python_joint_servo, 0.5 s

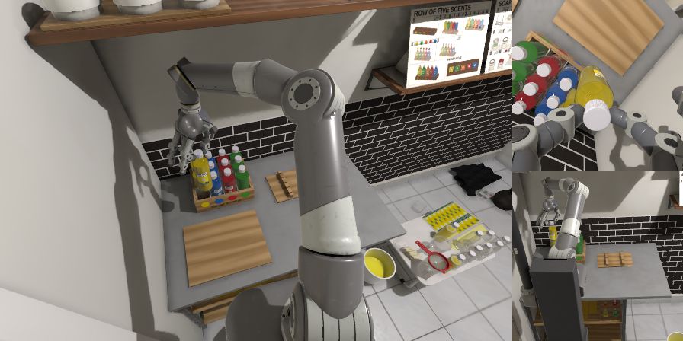R joints 16 53 59 76 -66 90 -113, 659 208 414, -7 8 -99, -62 78 10, 24, tips 0 -26 175, 30 95 176, 0 21 177, -30 96 176. Torso joints 962. Base. Camera 16 139 1028, 63 -15 -76, -23 -97 0
arm.servo_j([0.286, 0.928, 1.035, 1.334, -1.145, 1.564, -1.971])
arm.gripper.move(0.024)
arm.move_thumb(0.000, -0.026, 0.175)
arm.move_index(0.030, 0.095, 0.176)
arm.move_middle(0.000, 0.021, 0.177)
arm.move_ring(-0.030, 0.096, 0.176)
torso.move(0.962)
base.move(0.000, 0.000, 0.000)

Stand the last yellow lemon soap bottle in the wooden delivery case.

arm.servo_j([0.130, 1.115, 0.958, 1.095, -1.222, 1.559, -2.004])
arm.gripper.move(0.010)
arm.move_thumb(0.000, -0.002, 0.165)
arm.move_index(0.030, 0.094, 0.177)
arm.move_middle(0.000, -0.014, 0.160)
arm.move_ring(-0.030, 0.094, 0.176)
